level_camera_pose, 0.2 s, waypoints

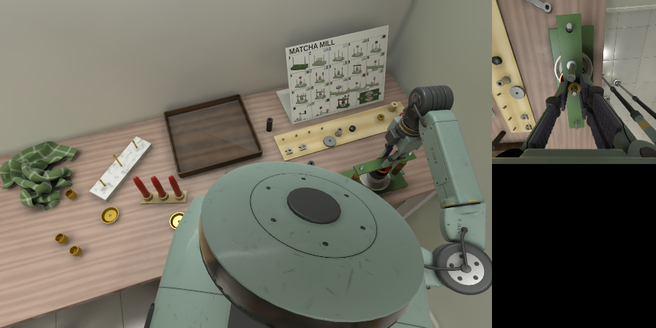R 418 785 479, 0 100 -1, 23 -1 -97, 18. Base. Camera 941, -1 86 51, 100 1 0
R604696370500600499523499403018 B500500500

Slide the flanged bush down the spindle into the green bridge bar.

R604697370500600499523499403010
